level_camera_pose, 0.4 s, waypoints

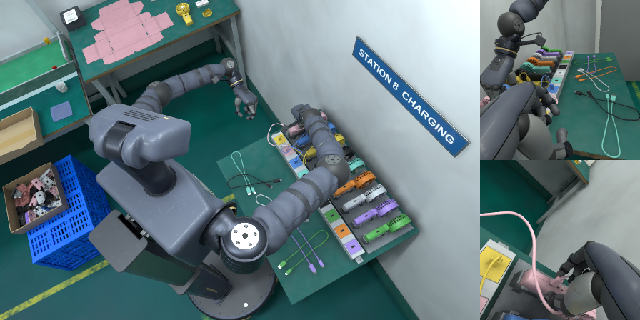R 103 1134 738, 12 99 7, -34 -2 94, 12, tips 17 28 125, 15 65 125, 6 43 75, -10 41 64, -21 39 59. L -125 1068 737, -14 84 -52, -82 20 54, 11, tips 17 -29 106, 17 -66 108, 6 -44 74, -10 -40 66, -22 -39 60. Base. Camera 1224, -12 88 45, 99 14 0
R526784435512599507466498594012t500500500i500500500m500500500r500500500l500500500 L469767434486584448418520554011t500500500i500500500m500500500r500500500l500500500 B500500500

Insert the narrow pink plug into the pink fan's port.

R526783435511599505455501589011t499500500i500499501m500501502r500500501l501500500 Lt500501500r500500499l501500500
